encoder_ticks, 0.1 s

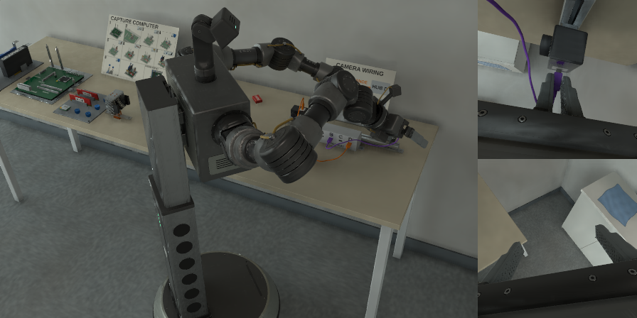R joints 9 120 22 126 -65 5 -61, 464 -476 480, 72 -9 -69, 23 -91 35, 110. L joints 81 13 -109 55 -11 4 92, 782 20 115, 56 -61 -56, 74 68 0, 12. Torso joints 746. Base. Camera -318 -1419 1366, 24 74 -63, 94 -34 -4
2147,3411,2299,3482,1310,2104,1349,110,2967,2192,803,2677,1924,2098,3099,12,746,0,0,2048

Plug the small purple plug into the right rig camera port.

2140,3413,2300,3478,1314,2102,1347,110,2952,2181,802,2647,1929,2110,3091,0,746,0,0,2048
